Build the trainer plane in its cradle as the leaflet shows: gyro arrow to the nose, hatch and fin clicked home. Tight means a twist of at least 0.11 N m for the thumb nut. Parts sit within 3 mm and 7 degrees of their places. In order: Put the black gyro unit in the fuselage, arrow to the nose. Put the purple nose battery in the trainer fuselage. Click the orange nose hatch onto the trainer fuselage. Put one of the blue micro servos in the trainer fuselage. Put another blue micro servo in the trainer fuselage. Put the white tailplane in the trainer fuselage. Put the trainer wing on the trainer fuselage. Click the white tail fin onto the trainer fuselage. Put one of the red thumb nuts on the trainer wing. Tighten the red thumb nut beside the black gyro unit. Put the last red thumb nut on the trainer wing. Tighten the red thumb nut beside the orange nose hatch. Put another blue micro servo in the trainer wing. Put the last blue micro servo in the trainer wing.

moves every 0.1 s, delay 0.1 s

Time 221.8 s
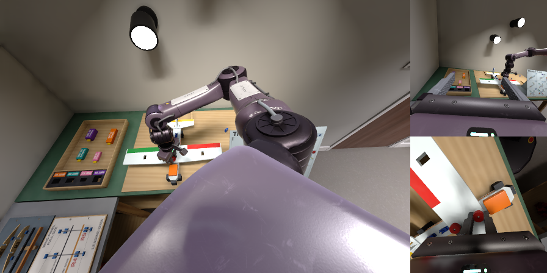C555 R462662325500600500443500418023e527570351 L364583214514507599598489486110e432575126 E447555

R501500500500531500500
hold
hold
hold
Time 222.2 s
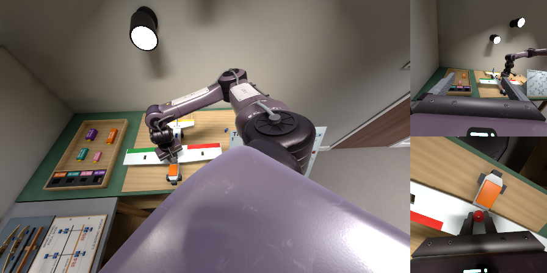C555 R462662325500600500417500444023e527571351 L364583214514507599598489486110e432575126 E447555

R501500500500500500510
hold
hold
hold
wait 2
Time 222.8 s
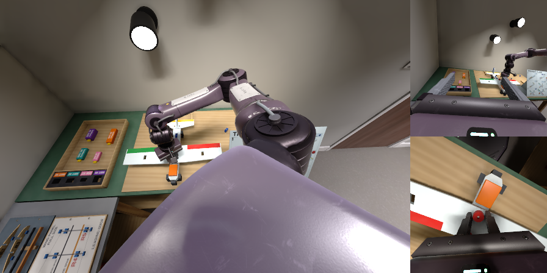C555 R462662325500600500417500444033e527571351 L364583214514507599598489486110e432575126 E447555

R502499500500488501500
R502499500500466501500
R502499500500451500500e495492502
R501500500500447500500
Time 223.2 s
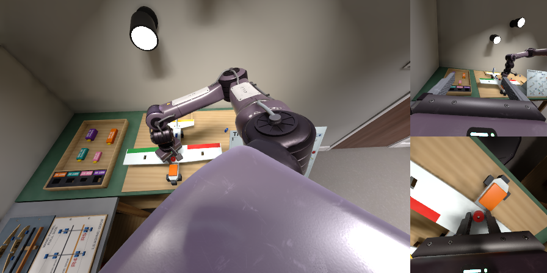C555 R462662325500600500449500414033e527569351 L364583214514507599598489486110e432575126 E447555

R500499500500447500500
R502500500500446500500
R501499500500446500500
R502499500500446500500e495492501
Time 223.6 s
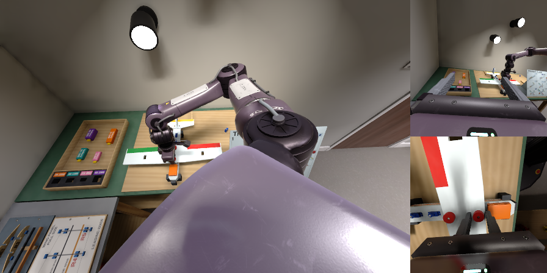C555 R462661325500600500518500402033e526568352 L364583214514507599598489486110e432575126 E447555

R501500500500446500500
R501500501500446500500
R501500500500447500500
R501499500500447500500e495492501
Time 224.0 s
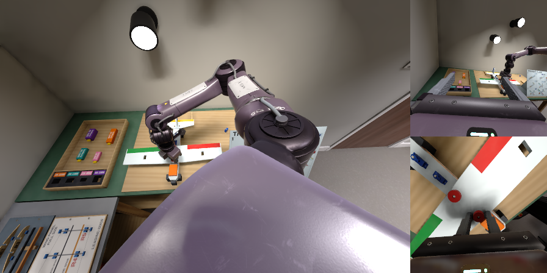C555 R461662325500600500589500455033e524564352 L364583214514507599598489486110e432575126 E447555

R502499500500446500500
R501499501500446500500
R502500500500447500500e494493500
R502500500500446500500
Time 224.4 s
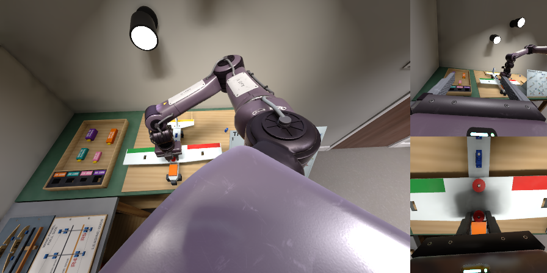C555 R462662325501600500594499534033e523561353 L364583214514507599598489486110e432575126 E447555

R501499500500446500500
R501499500500446500500e494491500
R501500500500447500500
R501500501499447500500
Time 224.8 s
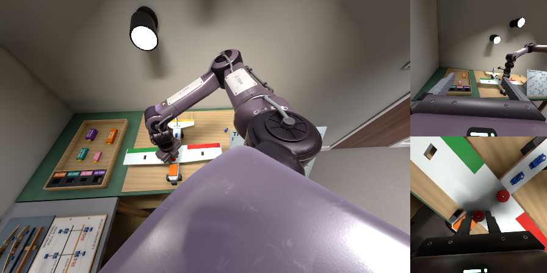C555 R462662325501600501539499592033e521558353 L364583214514507599598489486110e432575126 E447555

R502500501499446500500
R501499500500446501500e495489500
R501499500500446501500
R501499500500446500500
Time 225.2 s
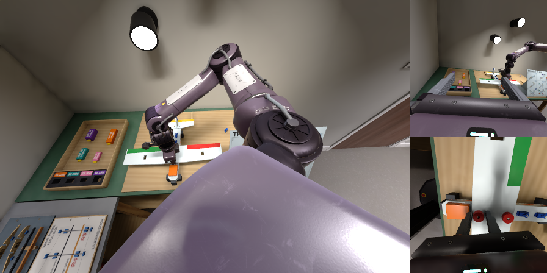C555 R462662326500600500459500591033e519553353 L364583214514507599598489486110e432575126 E447555

R502500499500446500500
R501500500500447500500
R501499501500447500500e491489498
R501499500500446500500
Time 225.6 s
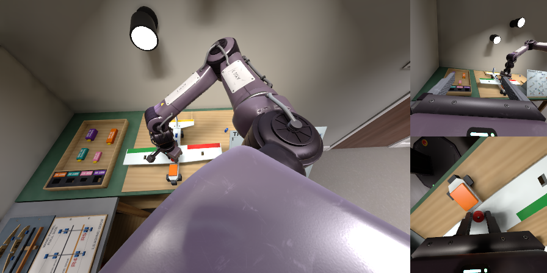C555 R462662325500600500406500533033e517550352 L364583214514507599598489486110e432575126 E447555

R502499500500458500500
R502500500500480500500
hold
hold
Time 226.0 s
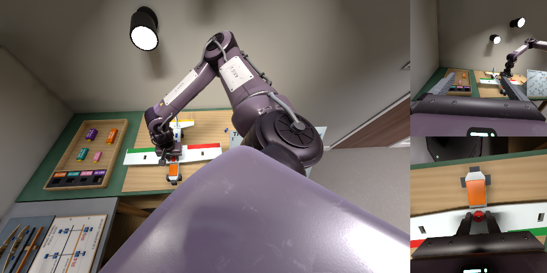C555 R462662325500600500400500495033e515547352 L364583214514507599598489486110e432575126 E447555

R501499500500501500478
hold
hold
R502500501
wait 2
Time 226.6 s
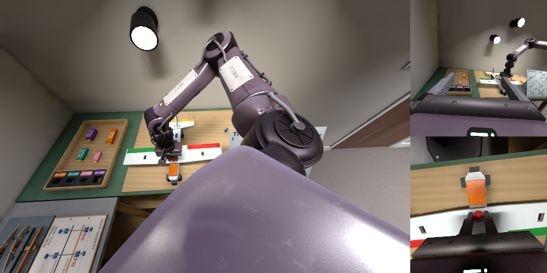C555 R462662325500600500400500496024e516547352 L364583214514507599598489486110e432575126 E447555

R501500501500504500500
R501500501500523500500
R501500500500543500500
R502500500500552500500
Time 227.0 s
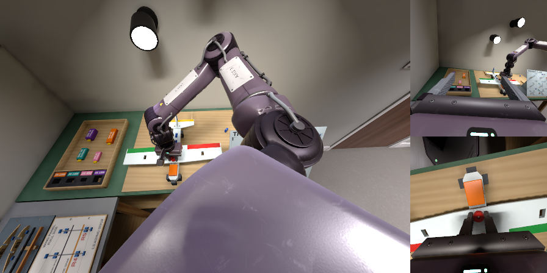C555 R462662326500600500402500520024e517550352 L364583214514507599598489486110e432575126 E447555

R502500500500553501500e504508501
R502500500500553501500
R502500500500554500500
R502500500500554500500
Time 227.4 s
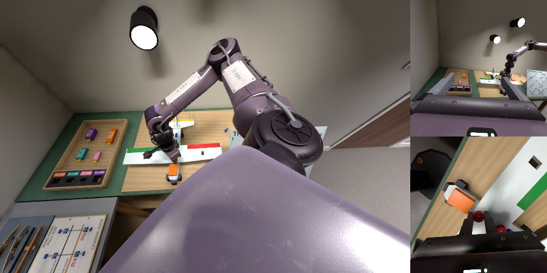C555 R462661325500600500447500585024e519553353 L364582214514507599598489486110e432575126 E447555

R502500500500554500500
R502500500500554500500
R502500500500554500500e502506500
R502500500500553500500
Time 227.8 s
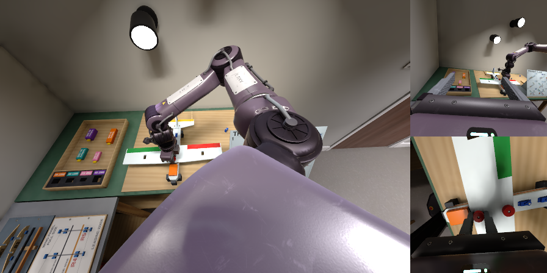C555 R462661325500600500526500597024e522557353 L364582214514507599598489486110e432575126 E447555

R502500500500554500500
R502500500501554500500
R502500500501553500500
R502500500500554500500e500506499
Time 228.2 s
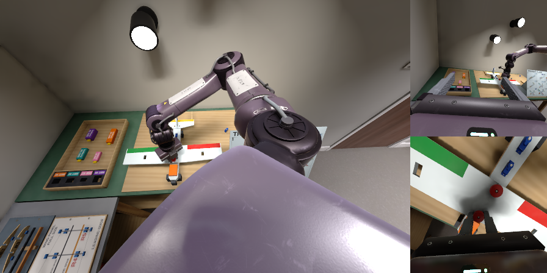C555 R462662325500600500588500547024e524561353 L364583214514507599598489486110e432575125 E447555

R502500500500554500500
R501500500500554500500
R501500500500554500500
R501500500500554500500e501504500
